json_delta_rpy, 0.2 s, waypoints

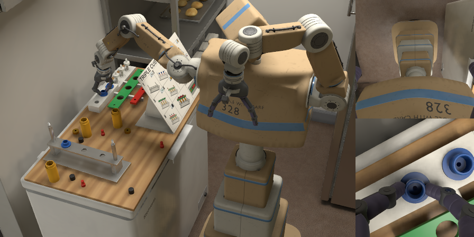R -165 -778 69, -15 -26 -95, -86 51 0, 21, tips 0 -18 146, 0 19 146. L 283 -9 434, 0 0 -100, 0 -100 0, 126, tips 0 75 146, 0 -74 147. Base. Camera 1434 300 1390, -72 -31 -63, -36 93 -5

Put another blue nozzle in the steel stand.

{"right": {"position": {"x": 0.0, "y": 0.0, "z": 15.0}, "rotation": {"roll": -0.2, "pitch": 0.1, "yaw": 0.0}, "grip": 0.05, "thumb": {"thumb_x": 0.0, "thumb_y": 9.8, "thumb_z": -4.1}, "index": {"index_x": 0.0, "index_y": -15.7, "index_z": -5.8}}, "left": {"position": {"x": 0.4, "y": -0.1, "z": -0.1}, "rotation": {"roll": -0.1, "pitch": 0.0, "yaw": 0.0}}, "base": {"forward": -0.1, "left": -0.1, "turn_left": 0.1}}
